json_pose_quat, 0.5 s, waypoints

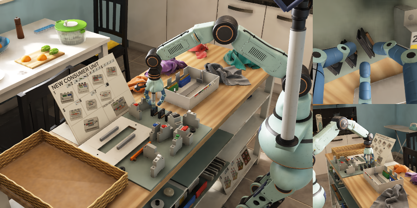R 563 242 73, 0 0 -100, 51 -86 0, 29, tips 0 -23 147, 19 11 147, -20 11 146. Base. Camera -359 1491 1074, 50 -68 -54, -81 -59 0
{"arm": {"position": [0.563, 0.242, 0.073], "rotation": [0.000, -0.965, -0.262, -0.001], "gripper": 0.029, "thumb": [0.000, -0.023, 0.147], "index": [0.019, 0.011, 0.147], "middle": [-0.020, 0.011, 0.146]}, "base": [0.000, 0.000, 0.000]}

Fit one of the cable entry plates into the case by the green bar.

{"arm": {"position": [0.563, 0.242, 0.047], "rotation": [-0.001, -0.965, -0.262, 0.003], "gripper": 0.012, "thumb": [0.000, -0.012, 0.147], "index": [0.011, 0.007, 0.147], "middle": [-0.013, 0.008, 0.146]}}
